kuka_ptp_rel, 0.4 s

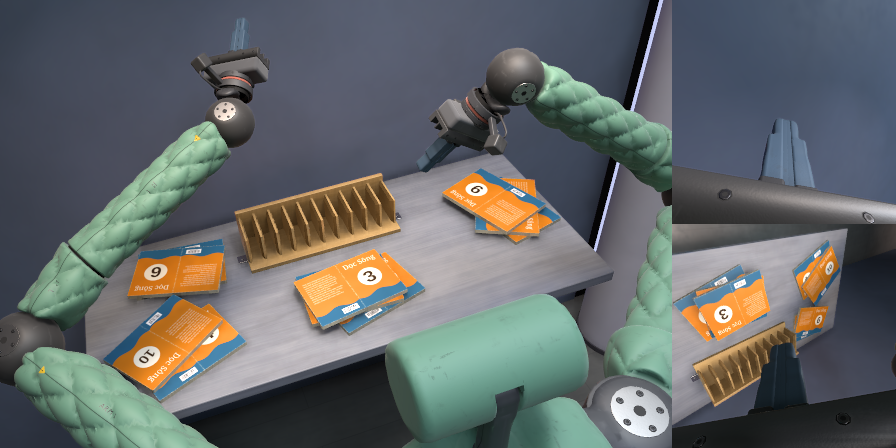R joints 95 52 -46 124 114 -86 77, 542 -132 409, 23 61 -76, -17 79 59, 0. L joints 102 42 -75 104 -6 -39 -72, 885 93 569, 81 -36 47, -50 -83 23, 0. Torso joints 454. Base. Camera -277 253 1067, 73 -19 -66, -32 -95 -8

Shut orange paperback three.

R: PTP_REL {A1 -0.03, A2 -1.55, A3 -10.83, A4 0.59, A5 -2.20, A6 -14.93, A7 -3.11}
L: PTP_REL {A1 10.54, A2 4.15, A3 -0.59, A4 5.39, A5 38.25, A6 -24.44, A7 -5.94}
L: GRIP(1.0)
SET_base({forward 0.0, left 0.1, turn_left 0.05})
